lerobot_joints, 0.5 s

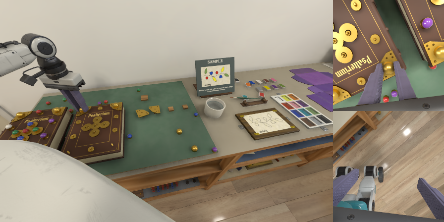R joints 152 67 -116 118 -55 107 -119, 311 -309 295, 0 0 -100, -17 -98 0, 128. L joints 113 99 -108 101 88 -95 -158, 325 553 86, 0 0 -100, -33 94 0, 24. Torso joints 331. Base. Head 27 46. Camera 142 37 481, 62 32 -72, 46 -89 0
{"right_j1.pos": 152.0, "right_j2.pos": 67.3, "right_j3.pos": -115.8, "right_j4.pos": 118.5, "right_j5.pos": -54.6, "right_j6.pos": 107.5, "right_j7.pos": -118.6, "right_grip.pos": 100, "left_j1.pos": 112.6, "left_j2.pos": 98.8, "left_j3.pos": -107.8, "left_j4.pos": 101.4, "left_j5.pos": 87.8, "left_j6.pos": -95.2, "left_j7.pos": -157.7, "left_grip.pos": 19, "t1.pos": 331.0, "forward.pos": 0.0, "left.pos": 0.0, "turn_left.pos": 0.0, "pan.pos": 27.1, "tilt.pos": 46.0}

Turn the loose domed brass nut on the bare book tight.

{"right_j1.pos": 152.0, "right_j2.pos": 67.3, "right_j3.pos": -115.8, "right_j4.pos": 118.4, "right_j5.pos": -54.6, "right_j6.pos": 107.5, "right_j7.pos": -118.6, "right_grip.pos": 100, "left_j1.pos": 112.1, "left_j2.pos": 98.8, "left_j3.pos": -107.4, "left_j4.pos": 101.4, "left_j5.pos": 87.9, "left_j6.pos": -95.1, "left_j7.pos": -163.2, "left_grip.pos": 28, "t1.pos": 331.0, "forward.pos": 0.0, "left.pos": 0.0, "turn_left.pos": 0.0, "pan.pos": 27.1, "tilt.pos": 46.0}
